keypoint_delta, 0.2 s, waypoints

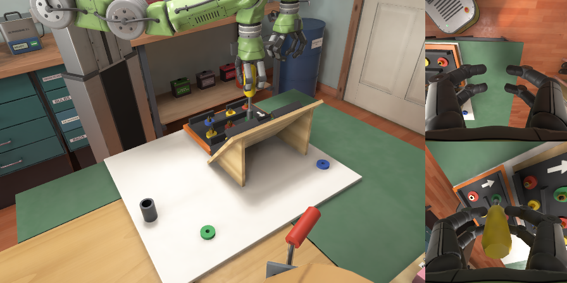R 81 380 787, 0 100 0, 18 0 -98, 26, tips 18 -21 131, 18 21 131, -18 21 131, -18 -21 131. L 221 372 970, 0 100 0, 86 0 51, 30, tips 18 23 131, 18 -23 131, -18 -22 130, -18 23 131. Base. Camera 529, -4 59 81, 100 7 0

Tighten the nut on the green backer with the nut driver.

R500501500501500493498500507t500505500i500496500m500495500r500504500 L500500500504500502496500498t500500500i500500501m500499501r500500501 B500500500
